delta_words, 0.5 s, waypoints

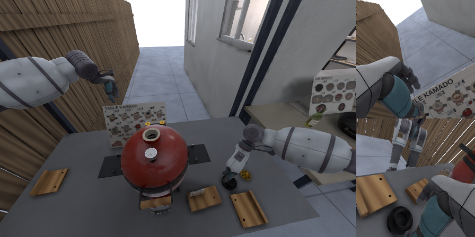R 282 642 281, 0 100 0, -78 0 -63, 50, tips 22 10 153, 22 106 155, 9 54 93. L -387 377 622, 0 100 0, 18 0 -98, 34, tips 22 -31 153, 34 -85 154, 9 -85 154. Base. Head 12 41. Camera 729, 0 66 75, 100 0 0

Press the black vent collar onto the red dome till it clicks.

R right 8 down 39 near 11 tipaway 0 open 1t500500500i500501500m500500500 L near 1 tipaway 0 close 1t500500500i500500500m500500500 B500500500 E499500
